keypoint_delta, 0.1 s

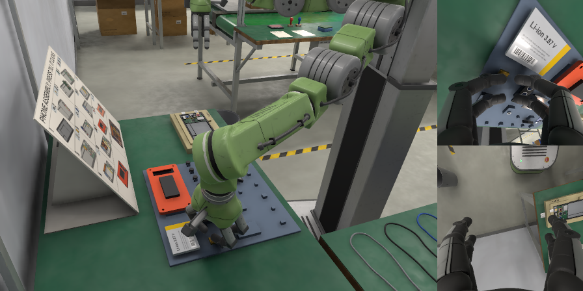R -51 324 1180, 0 100 0, 12 0 -99, 126, tips 18 -74 147, 18 74 147, -18 74 147, -18 -74 147. L 16 527 489, 0 96 29, -78 -18 59, 11, tips 18 13 130, 18 -13 130, -18 -14 130, -18 14 130. Camera 537, 2 54 84, 100 -5 0

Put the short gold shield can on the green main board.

R500500500500500499500500499 L500494499497499504504501499i500496503m500500500r500500500
